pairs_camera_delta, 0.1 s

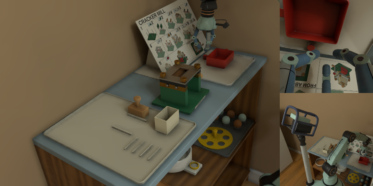R 309 -222 1523, 2 87 49, -81 30 -50, 32, tips 0 -24 147, 21 12 147, -21 12 146. Base. Camera 713, -9 -85 -52

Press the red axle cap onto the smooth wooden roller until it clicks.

position x=+11 y=-6 z=+35 rotation rx=-0.8 ry=+2.9 rz=+2.1 grip=+1 thumb thumb_x=+0 thumb_y=+0 thumb_z=-1 index index_x=+0 index_y=+0 index_z=+1 middle middle_x=+0 middle_y=+0 middle_z=+0 | base forward=+0 left=+0 turn_left=+0.0
